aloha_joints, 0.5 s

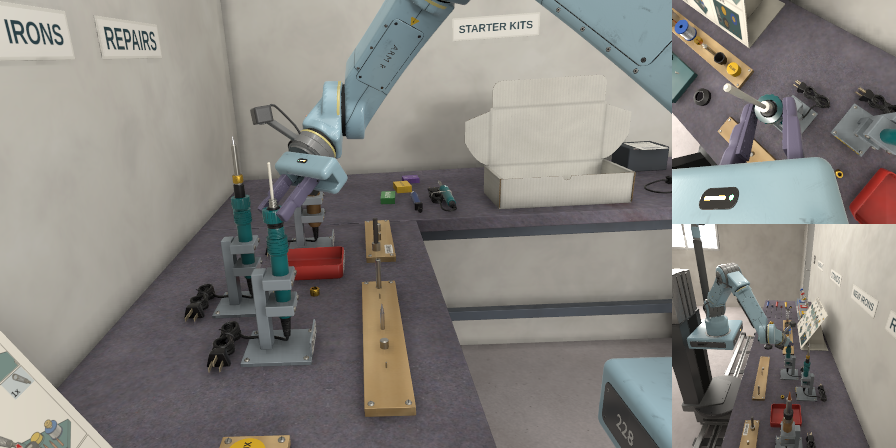R joints 55 46 10 89 32 77 30, 544 -317 214, 55 60 -58, 74 -67 1, 30. Torso joints 483. Base. Camera 411 347 404, 6 -95 -31, -100 -4 -7
[0.961, 0.811, 0.171, 1.556, 0.567, 1.339, 0.516, 0.42, 0.483, 0.000, 0.000, 0.000]

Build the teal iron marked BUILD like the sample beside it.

[0.966, 0.824, 0.179, 1.559, 0.571, 1.323, 0.511, 0.02, 0.483, 0.000, 0.000, 0.000]
